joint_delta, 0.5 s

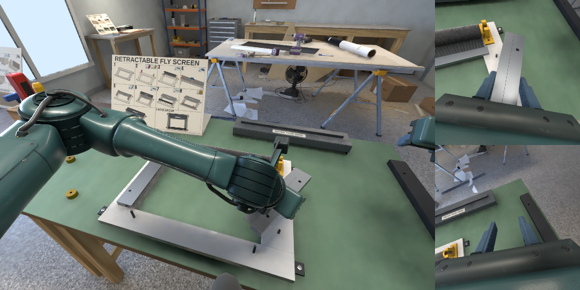R joints 33 85 -19 130 -130 83 64, 455 -420 201, 69 -32 -65, -42 -91 1, 44. L joints 93 8 -100 114 -131 64 75, 397 -133 89, 48 -46 -75, -70 -72 0, 45. Torso joints 368. Base. Head 2 38. Camera 115 4 449, 79 3 -61, 4 -100 0

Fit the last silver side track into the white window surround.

R500500500500500499500500 L500500500500500500500490 B481415650
